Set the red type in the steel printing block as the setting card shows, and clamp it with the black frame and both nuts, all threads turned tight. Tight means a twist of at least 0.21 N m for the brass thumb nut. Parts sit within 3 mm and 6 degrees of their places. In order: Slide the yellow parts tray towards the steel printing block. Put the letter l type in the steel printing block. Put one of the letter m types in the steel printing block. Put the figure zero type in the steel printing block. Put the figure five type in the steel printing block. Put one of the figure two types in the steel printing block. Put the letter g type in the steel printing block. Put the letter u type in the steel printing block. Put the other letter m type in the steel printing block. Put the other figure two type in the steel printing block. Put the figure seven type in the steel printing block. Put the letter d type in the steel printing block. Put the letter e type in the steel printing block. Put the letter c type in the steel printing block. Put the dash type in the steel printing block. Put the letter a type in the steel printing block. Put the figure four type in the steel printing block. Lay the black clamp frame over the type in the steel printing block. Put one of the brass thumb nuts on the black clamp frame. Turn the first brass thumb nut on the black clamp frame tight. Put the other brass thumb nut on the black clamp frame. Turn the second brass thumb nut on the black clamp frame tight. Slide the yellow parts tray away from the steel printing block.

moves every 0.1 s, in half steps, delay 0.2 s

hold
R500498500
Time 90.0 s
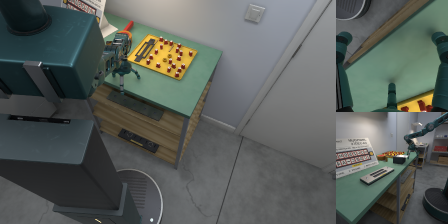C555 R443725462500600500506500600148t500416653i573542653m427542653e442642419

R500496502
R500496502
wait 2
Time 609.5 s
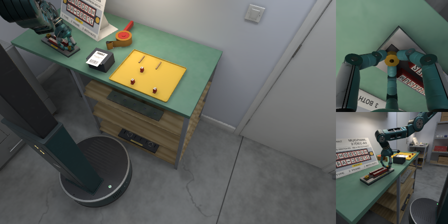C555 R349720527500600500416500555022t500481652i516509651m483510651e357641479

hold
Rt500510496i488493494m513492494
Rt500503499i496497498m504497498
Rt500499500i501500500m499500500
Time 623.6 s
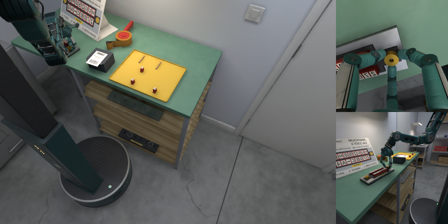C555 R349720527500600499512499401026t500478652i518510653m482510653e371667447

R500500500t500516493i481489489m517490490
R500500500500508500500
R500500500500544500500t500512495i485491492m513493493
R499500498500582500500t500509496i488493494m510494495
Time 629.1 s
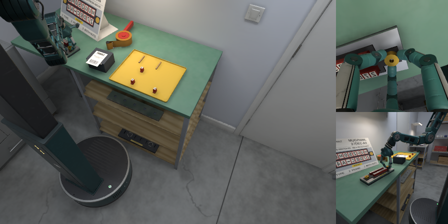C555 R349721527500600500509500400022t500480652i516509652m483510651e371667447

R499498498500592500500
R500500500499602498500t500510495i488493493m511493494
R500498500499604498500t500512495i486492492m513492493
R500498500499604498500t500513494i484491491m515491492
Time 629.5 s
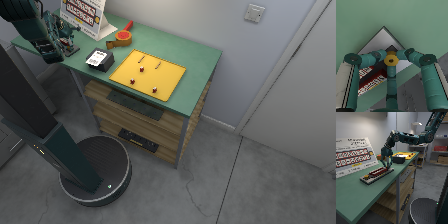C555 R349721527499600499444499417022t500480652i516509652m483510651e367665451

R500498500500604500500t500514494i484490491m516490491
R500498500500602500500
R500498500499602498500
R500498500499604498500
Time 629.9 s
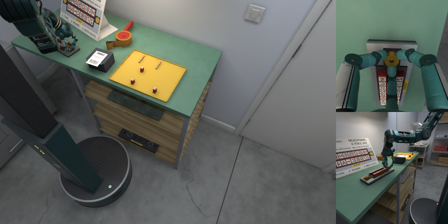C555 R349721527499600500404499472022t500481652i516509652m483510651e360657462

R500498500498604501500
R500498500498602501500
R502498499499580498500
R502498499500538500500
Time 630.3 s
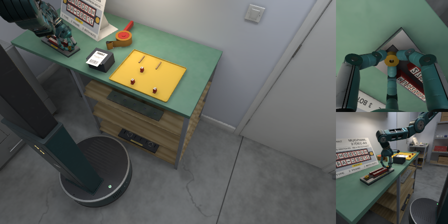C555 R349721527500600500412500548022t500481652i516509652m483510651e357643477

hold
R502498499500500500500t500511495i486491492m513492493
Rt500509496i489493494m510494495
Ri488492493m511493494
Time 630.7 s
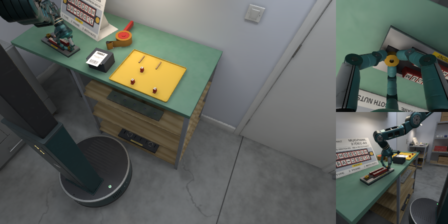C555 R349721527500600500422500562022t500481652i516509652m483510651e357639480

Rt500505498i494496497m506496497
Rt500501500i499500500m501500500
Rt500499500i501500500m499500500
Rt500499500i501500500m499501500
R500498500t500498499i501501499m499501499
Rt500497499i502501499m498501499
R500500500t500496500i503502500m497502500
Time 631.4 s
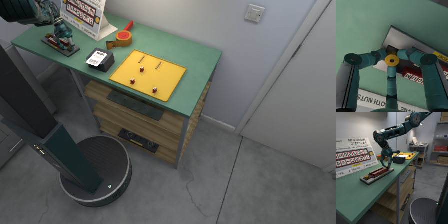C555 R349721527500600500422500562027t500479652i518511652m481511652e357639481

Rm498501500
Rt500498501i503501501m498501501
hold
R500500500500476500500t500499500
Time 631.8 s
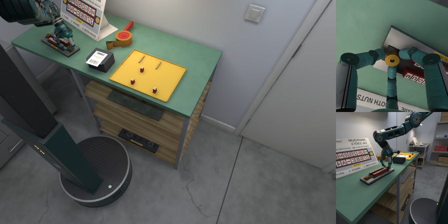C555 R349721527500600500422500562033t500475652i521512652m478512651e357639481

R500500500500434500500t500499500
R499500498500408500500
R499498498500400500500m499500500
R501500497500396500500
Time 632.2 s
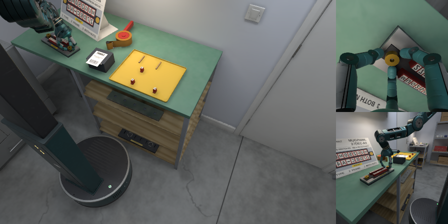C555 R349721527500600500403500525036t500474652i522513653m478513652e357648473

R501502497500396500500
R499502498500398500500
R500500500503398501500
R502500499501396502500
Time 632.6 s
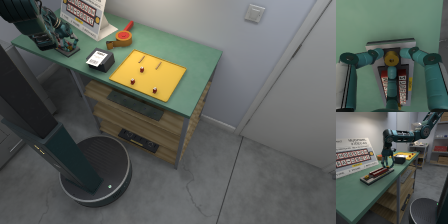C555 R349720527500600499414499449036t500474652i522513653m477513652e362660459

R501502497500396500500m498501501
R500502500502398499500
R499502498501398502500
R503500501501422502500
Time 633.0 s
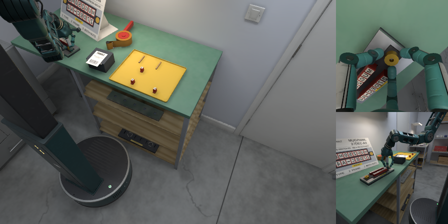C555 R349720527500600499485499401036t500474652i522513653m477513652e368666449

R503500501503462501500
hold
hold
R500500500
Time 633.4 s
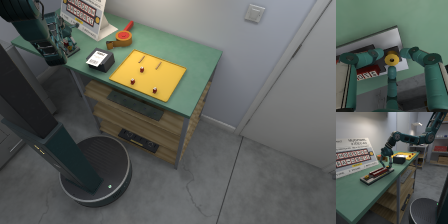C555 R349720527500600501512501401036t500474652i522513653m477513652e371668447

Rt500505500i495497500m504497500
R502502499
Rt500505500i495497500m505497500
Rt500504500i497498500m505497500
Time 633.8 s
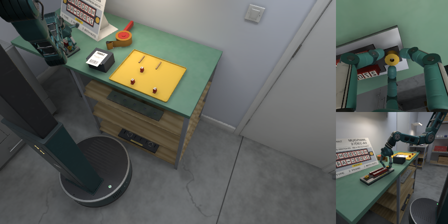C555 R349720527500600501512501401029t500477652i519511653m479512653e371668447

Rt500503499i495497498m505497498
Rt500508496i489494494m510494494
Rt500511494i485491491m514492492
Ri486492492m512493493
R500498500498524501500t500512494i485491491m514492492
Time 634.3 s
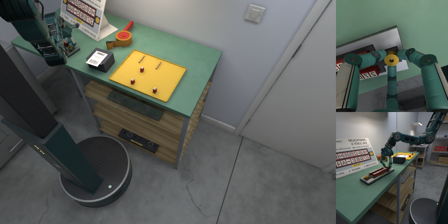C555 R349721527500600500512500401023t500480652i517510652m483510652e372668447

R499498498498564501500i484491491m515491492
R499498498499594498500t500513494
R500498500499602498500i483490491m516491491
R500498500500604500500
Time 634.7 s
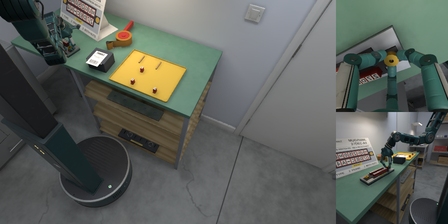C555 R349721527499600499470499405022t500480651i516509652m483510651e368666449

R500498500500604500500
R500498500499602498500
R500498500499602498500
R500500500499604498500
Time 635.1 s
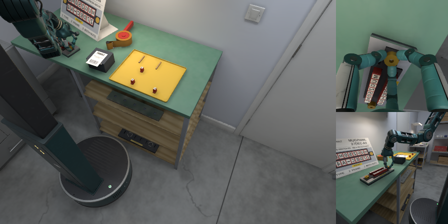C555 R349721527499600500416499445022t500480651i516509652m483510651e362660459

R500500500500604500500
R500500500500602500500
R501500502498602501500
R502498499498580501500
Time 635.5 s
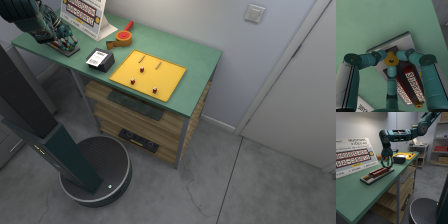C555 R349721527500600501402500520022t500480651i516509652m483510651e357647473

R502498499499540498500
hold
hold
hold
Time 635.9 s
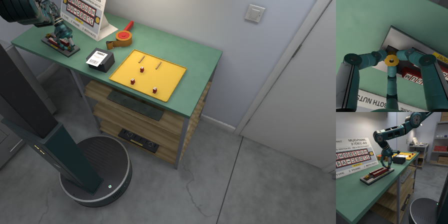C555 R349721527500600500422500563022t500480651i516509652m483510651e357638481

Rt500507497i491495496m508495496
R502498499t500499500i499500500m501500500
Ri501500500m499500500
Rt500499500i501501500m499501500
Rt500498500i501501500m499501500
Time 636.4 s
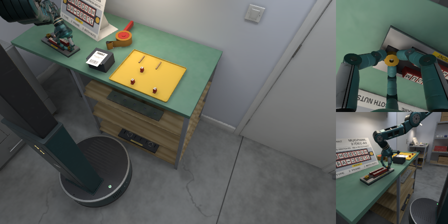C555 R349721527500600500422500562025t500479652i517510652m482510652e357638481

Rt500497500i502501500m498501500
Ri502501499m497501499
hold
Rt500499500i503502500m498501500
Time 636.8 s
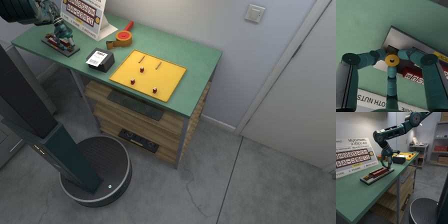C555 R349721527500600500422500562030t500476652i519511652m480512652e357638481

hold
R500500500501476502500t500498501m499501501
R500498500501434502500
R499498498500406500500i501501500
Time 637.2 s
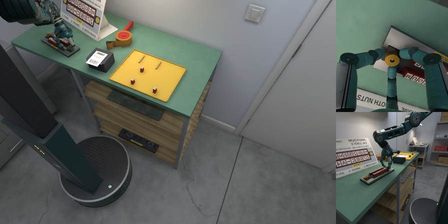C555 R349721527500600500417500556035t500475652i522513652m478513652e357641479

R499500498500398500500
R499500498502398499500
R502500499502398499500
R499502498500396500500
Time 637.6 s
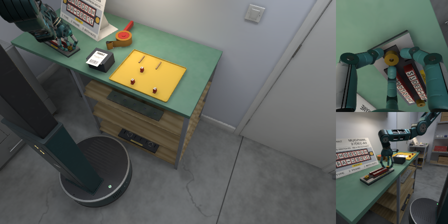C555 R349720527499600500401499486036t500474653i523513652m478513652e359655465

R500502500500396500500
R502500499500398500500
R500502496501398502500m498501501
R499500498503398501500
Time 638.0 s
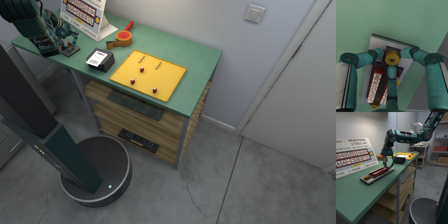C555 R349720527500600499440499420036t500474653i523513652m478513652e365664453

R500500500503398501500
R503500501501420502500
R503502501500462500500
R501500502
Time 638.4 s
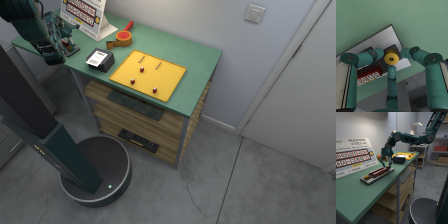C555 R349720527500600500508500400037t500474653i523513652m477513653e371667447

hold
hold
Rt500505500i496498501m505497500
R502502499
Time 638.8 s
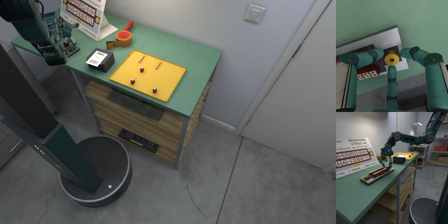C555 R349720527500600500511500401036t500474653i523513652m477513653e371667447

Rt500506500i496498500m505497500
Rt500501499i498499499m502499499
Rt500505498i493496497m507496497
Rt500510496i488493494m512493494
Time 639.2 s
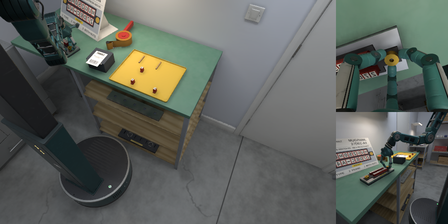C555 R349721527500600500511500401027t500479653i519511653m481511653e371667447

R499500498500522500500t500507497i492495496m509495496
R499500498500564500500t500508497i491495496m510494495
R499500498500594500500t500509496i490494495m511493494
R500500500500602500500t500511495i488493494m513492493
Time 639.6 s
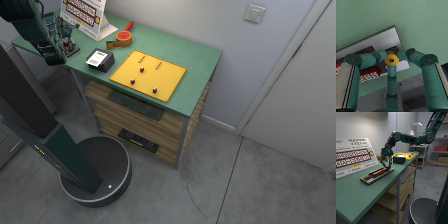C555 R349721527500600500480500402023t500480652i517510651m483510652e370667448

R500500500500602500500t500512495i487492493m515491492
R500500500499604498500t500513494i485491492m517490491
R500500500499604498500t500514494i484491491m518489490
R500500500500602500500m518489490
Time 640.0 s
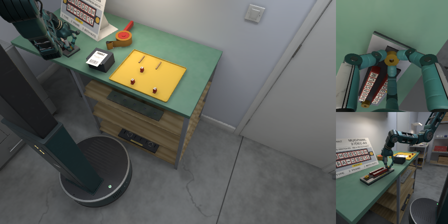C555 R349721527499600500422499437022t500480652i516509651m483510652e363662456

R500500500498602501500m517489490
R500500500498604501500
R500500500499604498500
R500500500497602499500
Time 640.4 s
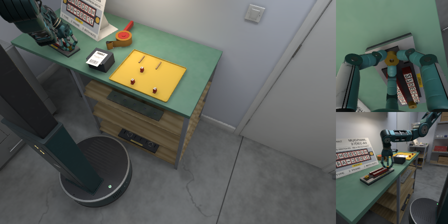C555 R349721527499600500401499511022t500481652i516509651m483510652e358651470

R502498499498578501500
R501498497500538500500
Rt500511495i487492493m514491492
Rt500510495i489493494m512492493
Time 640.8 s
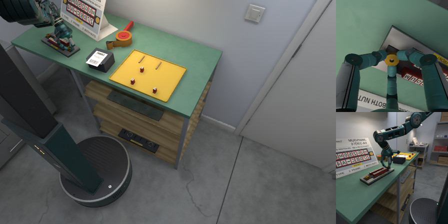C555 R349721527500600500421500562022t500481652i516509651m484510652e357639480

Rm512492493
Rt500505498i494496497m507496497
Rt500500501i499500500m501500500
R502498499t500499500i501500500m499500500
Rt500499500i501501500
Rt500498499i501501499m499501499
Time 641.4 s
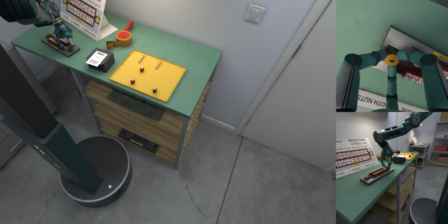C555 R349721527500600500422500562025t500479653i517510652m482510652e357639480

R500500500t500497499i502501499m498501499
Rt500496500i503502500m497502500
Rm498501500
Rm498501501
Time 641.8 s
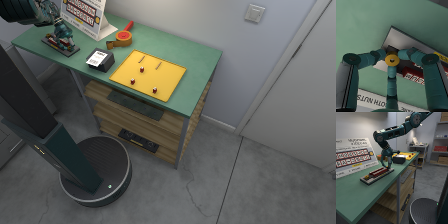C555 R349721527500600500421500562029t500477652i519511651m480512652e357639480

Rt500499501i502501501
R500500500500478500500
R500498500500436500500t500499500m499501500
R499500498500406500500
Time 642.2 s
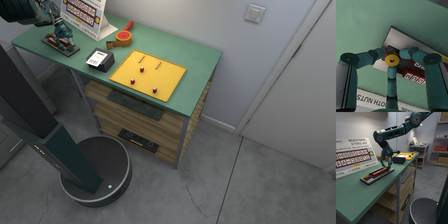C555 R349721527500600500417500556035t500474653i522513652m478513653e357641479

R499500498500398500500
R501500497500396500500
R502500499500398500500
R500502500500398500500
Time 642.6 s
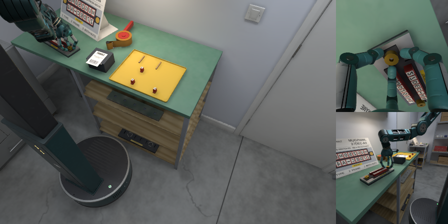C555 R349720527500600499403499476036t500474652i522513652m478513652e359655465

R500502500503396501500
R501502497503396501500
R500502496500398500500
R499500498500398500500
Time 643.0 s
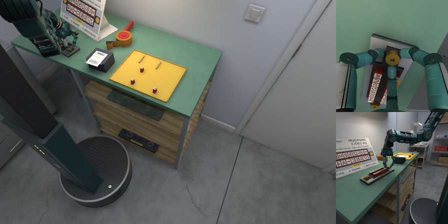C555 R349720527500600499441499420036t500474652i522513652m478513652e365664453

R500500500501396502500
R503500501503420501500
R503500501503464501500
hold
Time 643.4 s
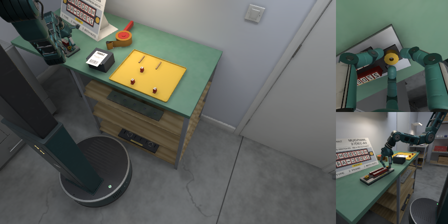C555 R349720527500600500508500400036t500474652i522513652m477513652e371667447

R500502500498500501500
hold
hold
Rt500505500i496498500m504498500
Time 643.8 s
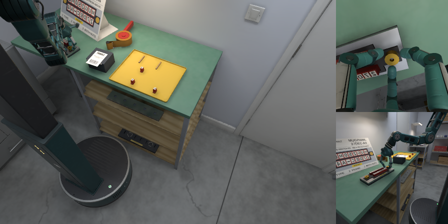C555 R349720527500600500512500401036t500474652i522513652m477513652e371667447

hold
Rt500505500i496498500m504498500
R499502498t500504500i496498500m504498500
Rt500502499i498499499m502499499
Rt500507497i491495496m509495496
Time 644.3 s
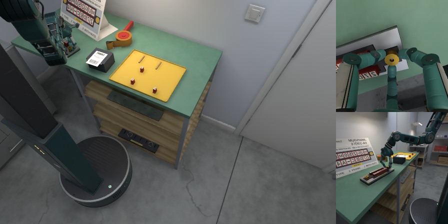C555 R349720527500600500511500401026t500479653i518511653m481511653e371667447

Rt500512494i485491491m515491492
Rt500514493i482490490m517490490
R500500500500522500500m516491491
R501500497500564500500i484490491
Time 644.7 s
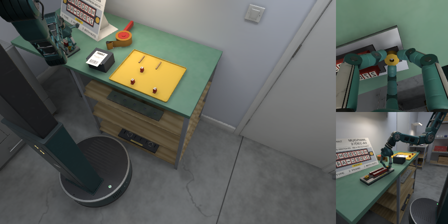C555 R349721527500600500509500400022t500480651i517510651m483510651e371668447

R499500498500594500500t500511495i487492493m513493493
R500500500499604498500t500510496i489493494m511494494
R500498500499604498500t500511495i487492493m513492493
R499500498499604498500t500513495i485491492m515491492
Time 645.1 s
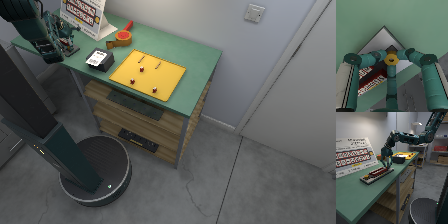C555 R349721527499600500452500412022t500480651i517510651m483510651e367665451

R500500500500604500500t500513494i484490491m516491491
R500500500500602500500i484490491
R500500500497602499500i484490491
R500498500498602501500
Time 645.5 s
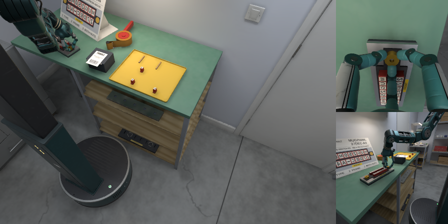C555 R349721527499600501404500472022t500481651i516510651m483510651e360657462

R500500500500604500500
R500500500500604500500t500511495i487492493m513492493
R502498499497580499500t500509496i489493494m511493494
R502498499497538499500i490493495m510494495
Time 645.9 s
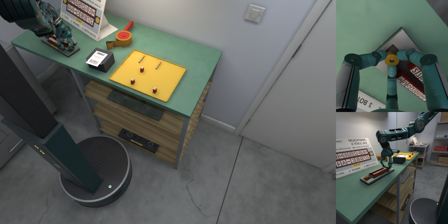C555 R349721527500600501412499548022t500480651i517510651m483510651e357643477

Ri490493495m510493495
Rt500510496i487492494m512492494
Rt500512495i486491492m514491493
Rt500513494i484489491m516490491
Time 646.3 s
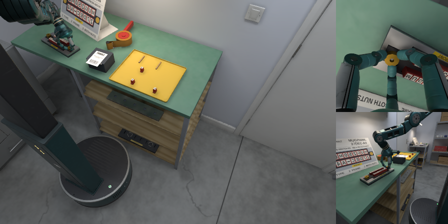C555 R349721527500600500422500562023t500480652i517510652m483510651e357638481

Rt500510495i488492493m512492493
Rt500503499i496497498m504497498
Rt500499500i501500500m499500500
Rt500499500i501501500m499501500
Rt500498500i501501500m498501500
Rt500498500i502501500m498501500
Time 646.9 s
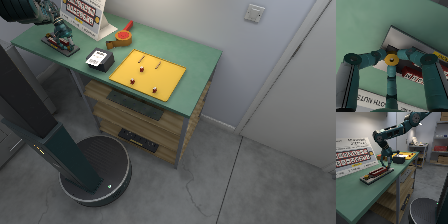C555 R349721527500600500422500562027t500479652i519511652m481511652e357638481

Rt500497500i503502500m497501500
Ri502501500
Rt500497500i502501500
Ri502501500m499501500
R500498500501492502500
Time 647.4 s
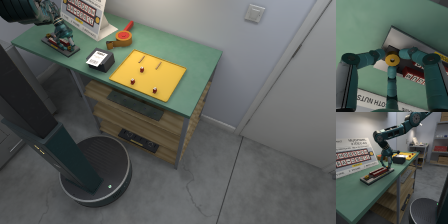C555 R349721527500600500422500562033t500475652i521512652m478512652e357638481

R498498501501456502500
R497500499500418500500m499501501
R499500498502402499500
R501500497502398499500t500499500
